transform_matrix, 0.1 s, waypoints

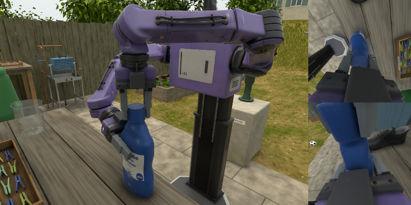R 614 158 143, -1 94 -34, 100 1 0, 68. L 614 151 246, 0 0 -100, 86 -52 0, 49. Camera 894 507 437, -66 -67 -34, -72 70 1
right matrix: -0.001 1.000 -0.006 0.614 0.339 0.006 0.941 0.158 0.941 -0.001 -0.339 0.143; gripper: 0.068
left matrix: 0.519 0.855 -0.003 0.614 0.855 -0.519 -0.003 0.151 -0.004 -0.001 -1.000 0.246; gripper: 0.049

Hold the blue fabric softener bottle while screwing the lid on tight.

right matrix: -0.005 1.000 -0.009 0.614 0.342 0.010 0.940 0.158 0.940 0.002 -0.342 0.144; gripper: 0.056
left matrix: 0.524 0.852 -0.001 0.614 0.852 -0.524 0.003 0.152 0.002 -0.002 -1.000 0.246; gripper: 0.039
